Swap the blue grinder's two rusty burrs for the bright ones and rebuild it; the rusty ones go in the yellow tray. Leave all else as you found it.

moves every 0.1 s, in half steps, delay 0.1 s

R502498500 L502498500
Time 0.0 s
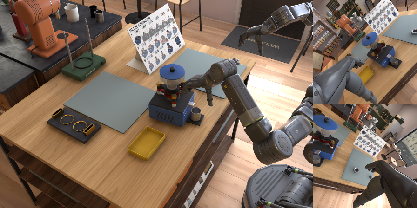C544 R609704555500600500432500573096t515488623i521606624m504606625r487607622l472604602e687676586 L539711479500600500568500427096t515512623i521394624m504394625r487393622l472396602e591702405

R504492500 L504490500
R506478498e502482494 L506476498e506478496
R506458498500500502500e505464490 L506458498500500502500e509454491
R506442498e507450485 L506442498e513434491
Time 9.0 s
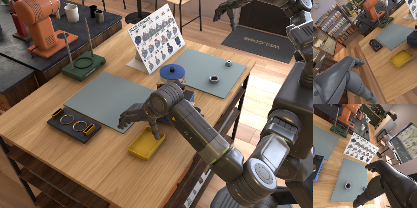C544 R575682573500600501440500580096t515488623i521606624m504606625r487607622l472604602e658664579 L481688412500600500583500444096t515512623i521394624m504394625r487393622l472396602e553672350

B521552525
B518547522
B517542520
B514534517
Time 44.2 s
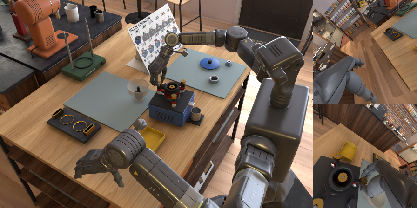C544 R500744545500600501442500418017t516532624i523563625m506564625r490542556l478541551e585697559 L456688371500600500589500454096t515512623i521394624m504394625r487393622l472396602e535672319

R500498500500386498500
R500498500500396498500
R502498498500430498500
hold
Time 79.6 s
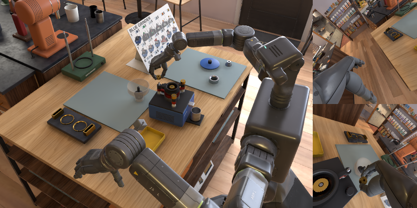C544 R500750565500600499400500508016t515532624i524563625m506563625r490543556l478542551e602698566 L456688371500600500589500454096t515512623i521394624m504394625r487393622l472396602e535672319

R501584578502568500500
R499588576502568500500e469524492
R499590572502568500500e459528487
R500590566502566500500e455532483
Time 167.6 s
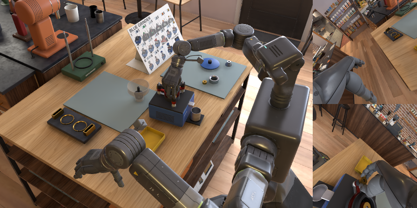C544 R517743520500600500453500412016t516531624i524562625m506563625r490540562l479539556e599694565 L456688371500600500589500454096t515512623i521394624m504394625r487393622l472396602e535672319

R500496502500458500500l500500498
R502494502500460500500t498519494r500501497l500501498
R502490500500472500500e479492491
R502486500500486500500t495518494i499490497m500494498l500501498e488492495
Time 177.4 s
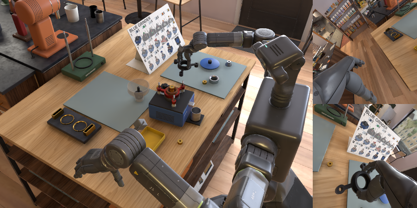C544 R537754598500600500455500589058t515511624i524584625m506584625r490543556l478542551e627702568 L456688371500600500589500454096t515512623i521394624m504394625r487393622l472396602e535672318

R532568582502518500500
R529568578502518500500
R520566557502514500500
R512564535500512500500
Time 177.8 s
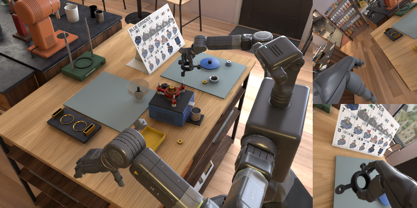C544 R543767615500600500467500594058t515511624i524584625m506584625r490543556l478542551e626706568 L456688372500600500589500454096t515512623i521394624m504394625r487393622l472396602e535672319

R505550514500508500500
R500532504
R500518498
R500512498
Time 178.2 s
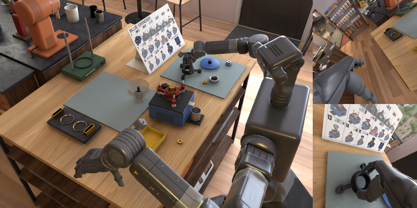C544 R545778620500600499472501596058t515511624i524584625m506584625r490543556l478542551e623709568 L456688372500600500589500454096t515512623i521394624m504394625r487393622l472396602e535672319

hold
hold
R500502500500500500500
hold
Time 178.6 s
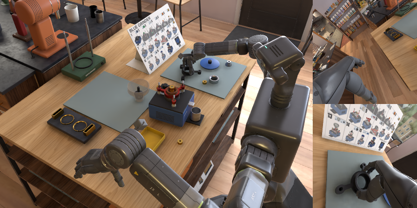C544 R545779620500600500472500596058t515511624i524584625m505584625r490543556l478542551e623710567 L457688371500600500589500454096t515512623i521394624m504394625r487393622l472396602e535672319

hold
Rt500516498i499492499m500493499
R500502500498498500500t500499500i500499500m500499500
Ri500501500m500501500
R500498500500500500500t500499500i500502500m500502500
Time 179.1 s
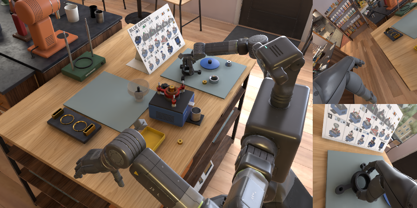C544 R545779620500600500472500596061t515509624i524585625m505584625r490543556l478542551e623710567 L456688371500600500589500454096t515512623i521394624m504394625r487393622l472396602e535672319

R500482498t500499500i500502500m500503500
R500462496500502500500t500498500i500503500m500503500e506484502
R495442484500512500500t500493500i500506500m501507500r500498504l501498502e502476502
R490434467500522500500t500495500i500504500m501505500l500499502
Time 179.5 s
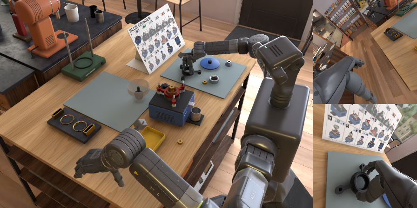C544 R545775619500600500473500596066t515507624i524588625m505588625r490543556l478542551e624708568 L456688372500600500589500454096t515512623i521394624m504394625r487393622l472396602e535672319

R478438439500528500500i500501500m501501500r500498507l500499504
R470446418498532500500r500500504l500499503
R464452406498534498500t500501500r500500504l501498504
R464454404500534498500l501499504
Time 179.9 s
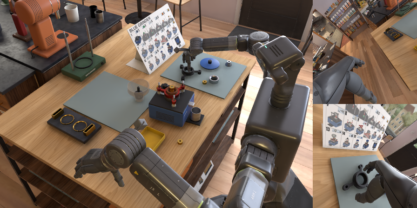C544 R541765609499600500490500599073t515502624i524591625m506591625r490541562l478541555e622705568 L457688371500600500589500454096t515512623i521394624m504394625r487393622l472396602e535672319

R463452402500532498500r500500502l501499503e438484496
R466454404500532500500r500500502e435482494
R466452404498532500500l500500501
R465454402498534498500r500499501
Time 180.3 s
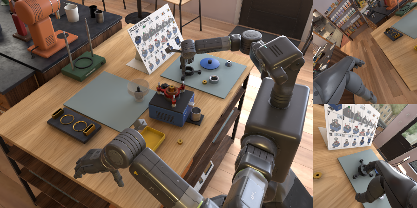C544 R533755588499600501515499599072t515503624i524590625m506590625r490541565l479539559e608702567 L456688371500600500589500454096t515512623i521394624m504394625r487393622l472396602e535672319

R466452404498532498500e421478481
R464454404498532498500e418458475
R466454404500532500500e418444469
R465456402500534500500e417426459 Le500500500
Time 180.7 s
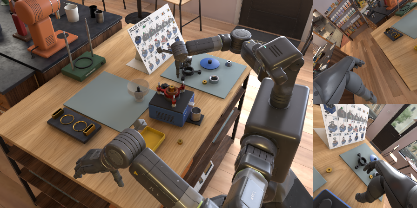C544 R527746569500600500536500593072t515503624i524590625m506590625r490540566l478539559e592696562 L456688371500600500589500454096t515512623i521394624m504394625r487393622l472396602e535672319

R465460402500534500500e420418449
R465466402498534500500e422422443
R468476410498530498500e430442443
R473484422498526498500e440458446
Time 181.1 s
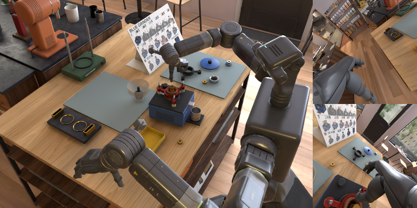C544 R520739550499600501556500583072t515503624i524590625m506590625r490540566l478539559e577681552 L456688371500600500589500454096t515512623i521394624m504394625r487393622l472396602e535672319

R480488439498520500500e455466455
R487494457498514500500e466476464
R494498476500508500500e480484477
hold
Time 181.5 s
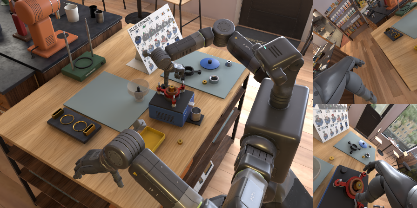C544 R515737538500600500567500575072t515503624i524590625m506590625r490540566l478539559e570676545 L456688371500600500589500454096t515512623i521394624m504394625r487393622l472396602e535672319

hold
hold
R502518502t500507500i500494500m500494500e498496496
R504536500t500512500i500488500m500489500e496496494
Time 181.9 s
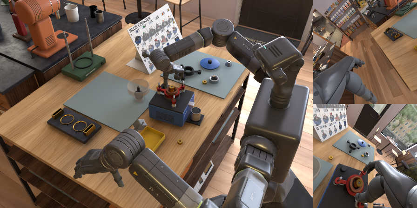C544 R515737538500600501567499574072t515503624i524590625m506590625r490540566l478539559e570676545 L456688371500600500589500454096t515512623i521394624m504394625r487393622l472396602e535672319

R504540500t500513500i500488500m500488500e496498494
R504530502t500512500i500488500m500488500e494500494
R502516502t500501500i499499500m500499500e498498496
Rt500509499i499495499m500496499r500500498l501500499
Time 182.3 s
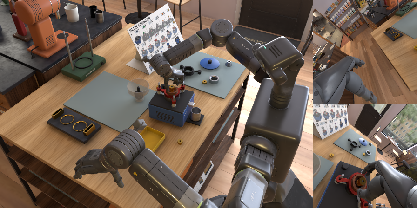C544 R516744537500600501567499574044t515517624i524576625m506577625r490540566l478539559e569676543 L456688371500600500589500454096t515512623i521394624m504394625r487393622l472396602e535672319

R502500502t500501500i500496500m500496500r501500500l501500500
Rt500503500m500496500
Rt500503500i500499500m500499500r500500501
R502498500498498500500t500501500i500499500m500499500
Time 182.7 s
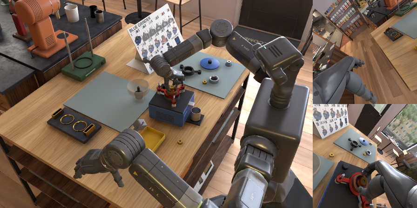C544 R515745538500600500567500574035t515521624i524571625m506572625r491540566l479539559e569675543 L456688371500600500589500454096t515512623i521394624m504394625r487393622l472396602e535672319

Rt500505500i500493500m500493500e500492496
R502498502500496500500t500510500i500489500m500489500
Rt500510500i500489500m500489500e497484490
Rt500508500i500495500m500496500
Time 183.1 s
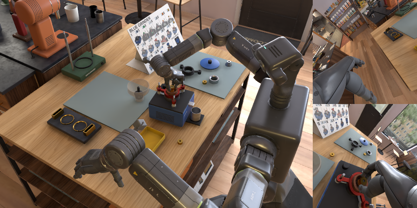C544 R515745538500600500565500576018t515529624i524562626m506563625r490540566l479539559e569674543 L456688371500600500589500454096t515512623i521394624m504394625r487393622l472396602e535672319

R502498500500498500500t500502499i500499499m500500499
R502500500500496500500t501510497i499496498m500496498r500500498l500500498
Rt501517494i498492497m500492496r500500497
R504498502500474502500t501512496i498494498m500494497r500500497l501500497
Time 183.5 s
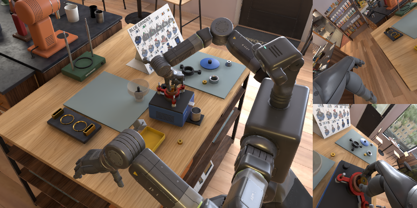C544 R515745537501600500564499577017t516531624i524562625m506563625r490540564l479539558e569673542 L456688371500600500589500454096t515512623i521394624m504394625r487393622l472396602e535672319

R504498502500434502500t501512496i499493498m499493497r500500497e531480518
R504498502498400500500m499493498r500500497l501500497
R502496502500388500500r500500497
R502498502500386500500t499513496i499493498r500500497l500500498
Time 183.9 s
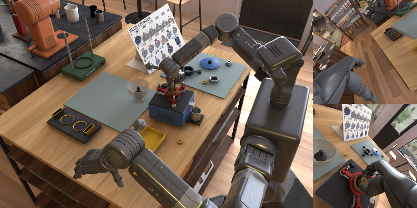C544 R515745537500600500522500598016t517531624i524561625m506562624r490540561l480539555e574670545 L456688371500600500589500454096t515512623i521394624m504394625r487393622l472396602e535672319

R502498502500384500500t499516496i498492498m500493498r500501497l500500498
R502498502500386500500t499518494i498491497m500492497
R502498502500386500500t499519494r500501498l500501498e600518549
R502498502498388500500
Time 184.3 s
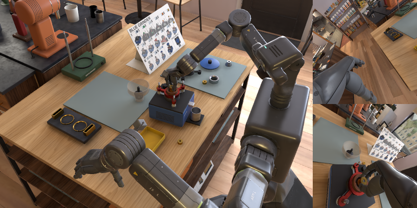C544 R515745537501600500447500585016t517531624i523561625m506562625r491540558l479539553e590671556 L456688371500600500589500454096t515512623i521394624m504394625r487393622l472396602e535672319

R502498502498390500500r499501499l500501499e595528538
R502498502498398502500
R502498502498410502500
R502498502498420502500t499518494r500501499l500501499e537520512
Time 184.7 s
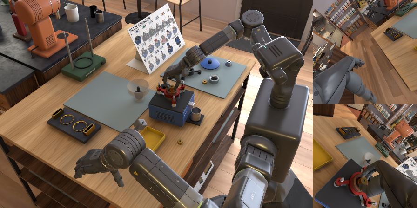C544 R516745537501600501404500527016t516531624i523561625m506562625r490541557l479540551e607676563 L456688371500600500589500454096t515512623i521394624m504394625r487393622l472396602e535672319

R500498502498424500500
R500498502498424500500e511546513
R500498502498424500500e501568516
R500498504498420500500e489580515
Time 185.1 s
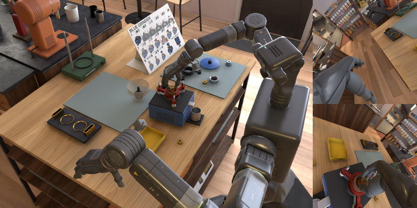C544 R516745537501600500403501475016t516531624i523561625m506562625r490542556l478541551e612681565 L456688371500600500589500454096t515512623i521394624m504394625r487393622l472396602e535672319

R500498504500412500500t499516495i499492498r500501500e468574506 Le500500500
R500498502500402500500t499518494i499491497m500491496
R500498502500394500500
R500498502500388500500
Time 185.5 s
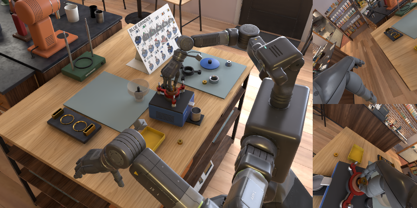C544 R516745537500600501435501424016t516531624i524561625m506563625r490543556l478541551e607695567 L456688371500600500589500454096t515512623i521394624m504394625r487393622l472396602e535672319

R500498502500386500500e398508469
R500498502500382500500
R500498500500382500500e394492451
R500498500500384498500
